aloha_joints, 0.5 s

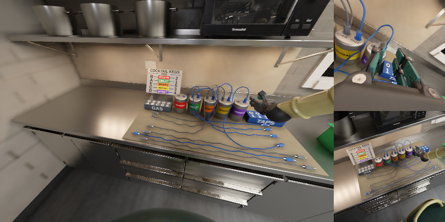R joints 157 34 -5 123 0 43 134, 795 -458 245, 94 -17 -29, -9 -96 27, 29. Torso joints 660. Base. Camera 137 10 604, 80 10 -60, 13 -99 0
[2.743, 0.589, -0.089, 2.143, 0.001, 0.755, 2.337, 0.26, 0.660, 0.000, 0.000, 0.000]

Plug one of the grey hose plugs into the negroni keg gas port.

[2.848, 0.348, -0.260, 2.191, 0.092, 0.430, 2.211, 0.26, 0.660, 0.000, 0.000, -0.001]
